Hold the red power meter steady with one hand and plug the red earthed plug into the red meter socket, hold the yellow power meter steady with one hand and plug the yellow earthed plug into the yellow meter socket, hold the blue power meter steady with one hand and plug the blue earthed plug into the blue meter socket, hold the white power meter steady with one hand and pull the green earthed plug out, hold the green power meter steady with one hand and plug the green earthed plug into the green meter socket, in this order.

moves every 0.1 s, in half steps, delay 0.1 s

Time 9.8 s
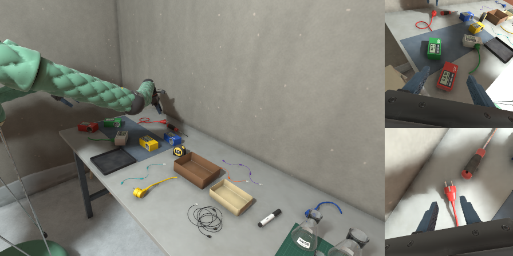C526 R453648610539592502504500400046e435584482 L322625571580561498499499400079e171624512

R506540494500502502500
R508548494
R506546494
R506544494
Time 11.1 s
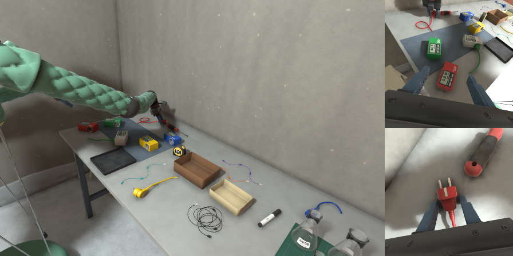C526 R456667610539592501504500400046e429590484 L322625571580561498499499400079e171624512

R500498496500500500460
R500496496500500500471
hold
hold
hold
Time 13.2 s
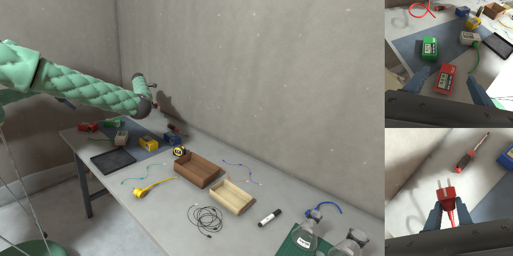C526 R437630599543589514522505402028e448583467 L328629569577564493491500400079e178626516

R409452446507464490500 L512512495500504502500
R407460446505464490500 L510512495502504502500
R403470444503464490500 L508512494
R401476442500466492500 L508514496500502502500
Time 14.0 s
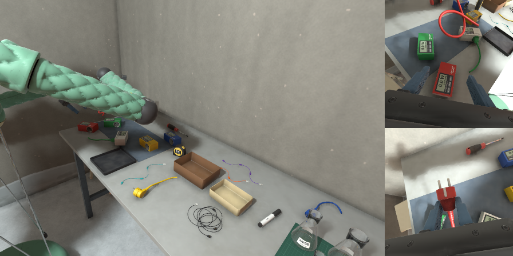C526 R395617575539583539568503426028e454584457 L332636568575565490487499401079e181627517

R396514438492466500500 L504516496
R397518440492466500500 L502514498500502502500
R401528440490466501500 L502514498
R403534442488464505500 L502514498502502500500
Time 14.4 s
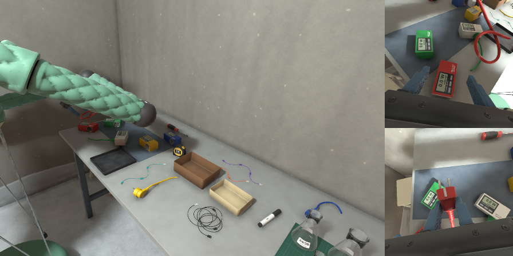C526 R373621562530585544584498446028e451588457 L332640568574566489486499401079e182628517

R403544442488462507500e484522503 L502516496
R407556442488462507500e484524501 L500516498
R419568449488466507500e482530495 L500516498500500502500
R433576456490472507500e481534491 L502516496
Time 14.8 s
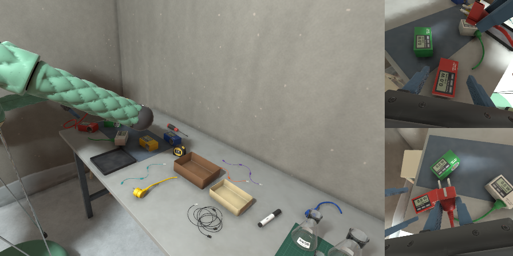C526 R352632550514590542596498471028e448594457 L332644568574567489485500401079e182628516

R448578465494482506500e481534489 L502514496500502500500
R463570476496490504500 L502512496
R479552485498494504500 L500506498
R491534491500498502500 L500504498
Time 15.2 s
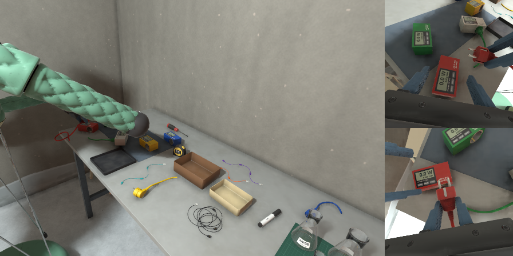C526 R342648544506592538599500483028e444601454 L333647568574567488484500401079e182629515

R498514494
hold
hold
R500496498
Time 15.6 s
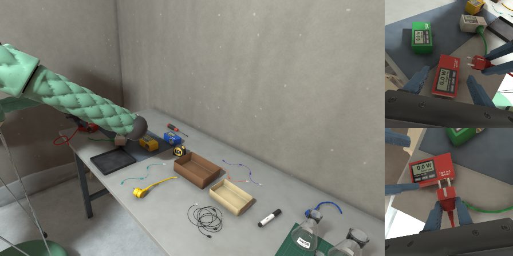C526 R341652544506592539599501484028e444602454 L333648568574567488484500401079e182629515

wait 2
R500504498 L502506496
R500512498 L502518496
R498524498 L504532494e517516491
R498534500 L506542494502500500500e519518487
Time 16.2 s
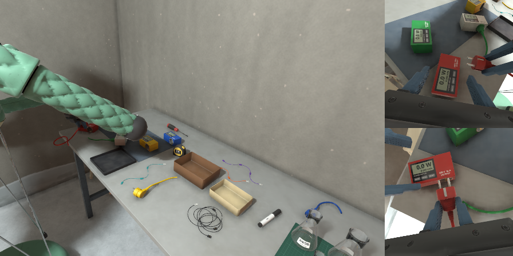C526 R341654544506592539599501484028e443603453 L333651568574567488484500401079e183630513

R500538500502500498500 L508546494e519518489
R500534498 L508544496e518512493
R500528498 L506536496e518512495
R500520500 L504528496
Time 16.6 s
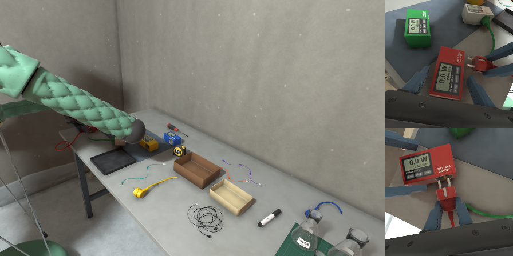C526 R341662544506592539599500484028e441606452 L335661567573567488484501401079e185633510

R500512500 L504518496
R500506498 L502510498
R502502498
hold
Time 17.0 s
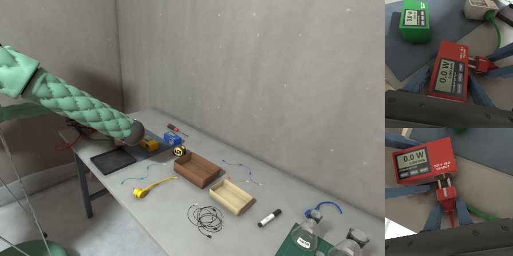C526 R341665544506592539599500484028e441607452 L335665567574567488484501401079e186634510

hold
L502496498500500500460
L502498498500500500460
L500498498500500500460
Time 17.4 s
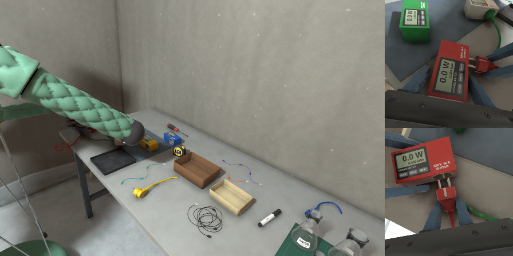C526 R341666544506592539599500484028e441607452 L335665567574567488484500401071e186634510

L500496496500500500460
L500496498500500500490
L500496498500500500490
L500496498502500500490
hold
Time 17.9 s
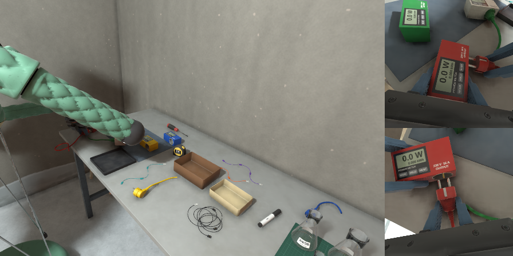C526 R341666544506592539599500484028e441607452 L335665567574567488484500401060e186634510

hold
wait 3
R500498502
R502498506498500498500
R503498514
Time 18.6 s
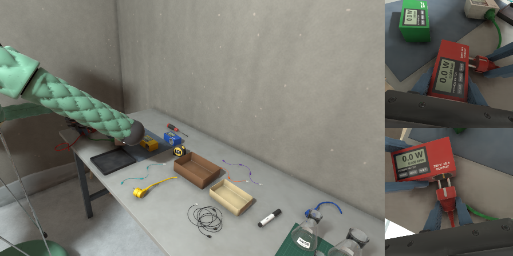C526 R341666545507592539599500484028e440607452 L335665567573567489484501401060e186634510

R503498518
R503498518500500500500
R505498514
R503496512e497490516 L500496498500500500500
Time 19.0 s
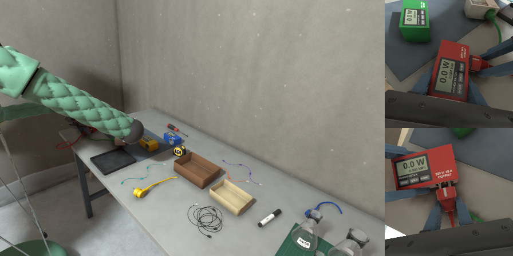C526 R342666549507592538599499484028e439606455 L335665567573567489484501401060e186634510

R503496510
R504496508
R502498504
hold
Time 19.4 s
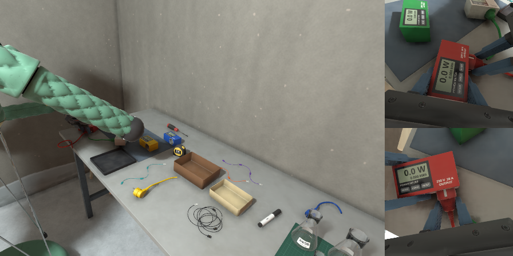C526 R342666552507592538599499484028e439605456 L335665567573567489484501401060e186634510

R502498500500500500500
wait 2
R502498502 L500496494
R502498504 L500496492500504500500
R502498506 L501496490500506500500
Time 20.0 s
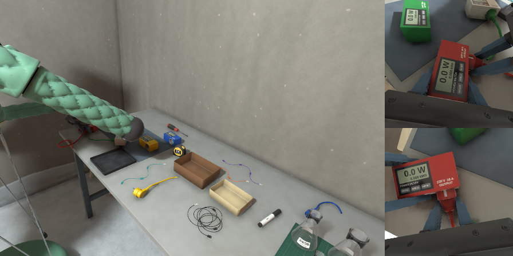C526 R342666552508592538599499484028e439605457 L335665567573567489485501401060e186634510

R503498510 L499496486498508500500
R503498512 L499496484498510500500
R503496512 L501496486498510500500
R503496514 L501496484498512500500
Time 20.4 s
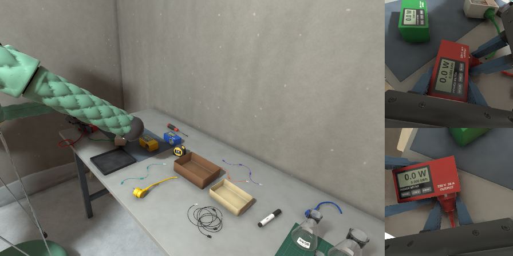C526 R342666553507592537599499484028e439605458 L335665567573567488482501402060e186633511

R505496518 L499496480498514500500
R505496520 L499498476498514500500
R507496522 L500498472496516500500
R507496522 L500498470496518500500
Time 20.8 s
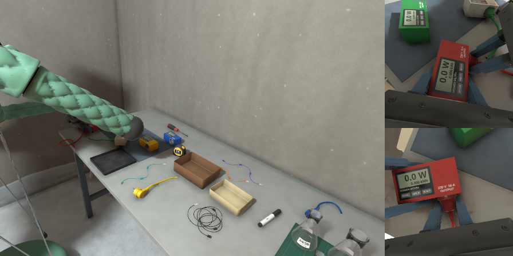C526 R342666554507593536599499484028e438605459 L335665567573568488481502402060e185633511

R509496521
R509498521
hold
hold
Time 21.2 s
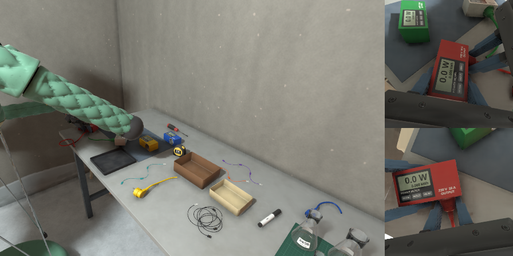C526 R342666555507593536599499484028e438605459 L335665567573568488481503402060e185633511

R507496516 L502498472494516500500
R507498514 L501498476494512500500
R505498512 L503498480494508500500
R506498506 L503498484494504500500
R504498502 L503498488496502500500
R502498500 L504498494496498500500
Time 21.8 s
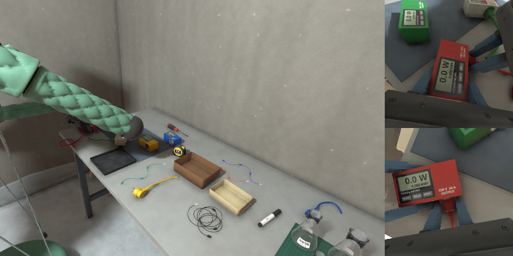C526 R343666555507593537599499484028e438605458 L335665567573567488482502402060e185633510

R500498498 L504498498498496500500
R498498496 L502496500498496500500
hold
L502496500500496500500
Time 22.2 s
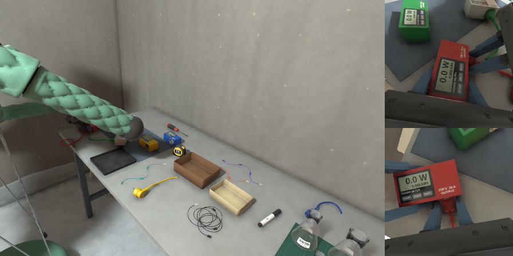C526 R343666555508592538599498484028e438605458 L335665567573567488484500401060e186633510

hold
hold
R498498496500500500510 L502496500500498500510
hold
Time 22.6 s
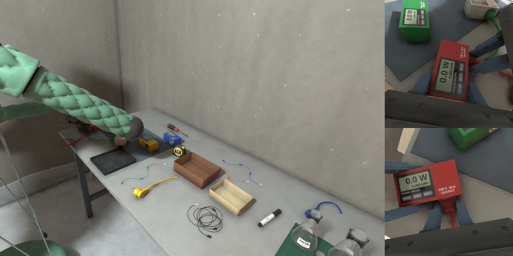C526 R343666555508592538599498484028e438605458 L335665567573567489484501401060e186634510

hold
hold
hold
hold
R500490494 L500488498
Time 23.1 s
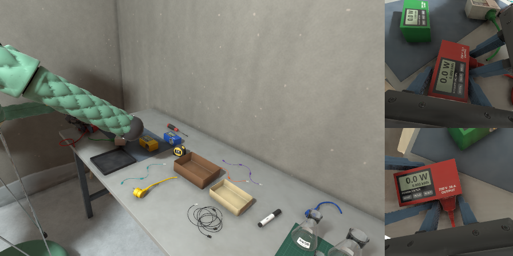C526 R343666555508592538599498484038e438605458 L335665567573567489485501401070e186634510

R501480490 L500474498
R499464488 L502454498
R497450486 L502438498
R499436484e513478511 L500424498e507492520
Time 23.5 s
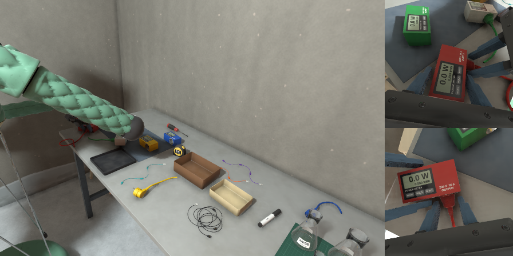C526 R342661553508592538599498484038e440603458 L336658567573567489485501401070e185632513

R499422482e515472513 L500414498
R499414484e513470517 L500412496
R499410488e513468519 L500410498
R499414490 L500420498
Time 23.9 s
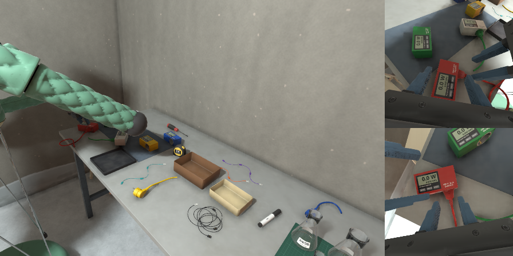C526 R342644550508592538599498484038e443597461 L335640567573567489485501401070e185629518

R500420494 L502430498
R500442494 L502450498
R500462496 L500466496
R500482496 L500482496
